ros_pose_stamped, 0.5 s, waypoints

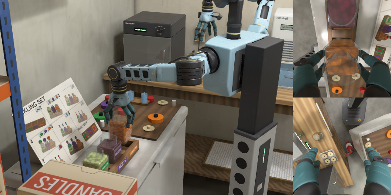R 348 -217 358, 0 0 -100, 0 100 0, 112, tips 19 -66 131, 19 66 131, -19 66 131, -19 -66 131. L 235 536 159, 0 0 -100, 93 37 0, 72, tips 19 43 130, 19 -45 131, -19 -45 131, -19 43 131. Base. Camera -855 1550 905, 62 -67 -40, -73 -68 0
right_pose: {position: {x: 0.3477, y: -0.2173, z: 0.3583}, orientation: {x: 0.000, y: -1.000, z: 0.000, w: 0.001}}
right_gripper: {position: 0.1117}
right_thumb: {thumb_x: 0.0186, thumb_y: -0.0658, thumb_z: 0.1312}
right_index: {index_x: 0.0186, index_y: 0.0657, index_z: 0.1312}
right_middle: {middle_x: -0.0186, middle_y: 0.0657, middle_z: 0.1312}
right_ring: {ring_x: -0.0186, ring_y: -0.0657, ring_z: 0.1312}
left_pose: {position: {x: 0.2348, y: 0.5362, z: 0.1586}, orientation: {x: 0.563, y: 0.827, z: 0.000, w: 0.001}}
left_gripper: {position: 0.0719}
left_thumb: {thumb_x: 0.0189, thumb_y: 0.0433, thumb_z: 0.1304}
left_index: {index_x: 0.0186, index_y: -0.0448, index_z: 0.1312}
left_middle: {middle_x: -0.0186, middle_y: -0.0447, middle_z: 0.1312}
left_ring: {ring_x: -0.0186, ring_y: 0.0435, ring_z: 0.1313}
base: {forward: 0.0000, left: 0.0000, turn_left: 0.000}

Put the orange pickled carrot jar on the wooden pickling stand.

right_pose: {position: {x: 0.3472, y: -0.2180, z: 0.3583}, orientation: {x: 0.000, y: -1.000, z: -0.001, w: 0.000}}
left_pose: {position: {x: 0.2336, y: 0.5346, z: 0.1197}, orientation: {x: 0.566, y: 0.825, z: -0.002, w: 0.000}}
left_gripper: {position: 0.0575}
left_thumb: {thumb_x: 0.0188, thumb_y: 0.0099, thumb_z: 0.1237}
left_index: {index_x: 0.0186, index_y: 0.0051, index_z: 0.1172}
left_middle: {middle_x: -0.0186, middle_y: 0.0043, middle_z: 0.1172}
left_ring: {ring_x: -0.0186, ring_y: -0.0049, ring_z: 0.1172}
base: {forward: -0.0001, left: 0.0000, turn_left: 0.000}
